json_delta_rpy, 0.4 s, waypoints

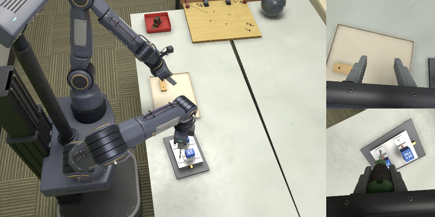R 440 -149 198, 0 0 -100, 29 96 0, 31. L 458 207 166, 54 1 -84, 14 -99 8, 51. Base. Camera 301 -703 1220, 7 57 -82, 99 -13 0

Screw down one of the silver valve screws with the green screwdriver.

{"right": {"position": {"x": 0.1, "y": -2.1, "z": 0.4}, "rotation": {"roll": 0.0, "pitch": 0.1, "yaw": 49.7}, "grip": 0.01}, "left": {"position": {"x": 0.0, "y": -0.1, "z": -0.2}}, "base": {"forward": 0.0, "left": 0.1, "turn_left": 0.0}}
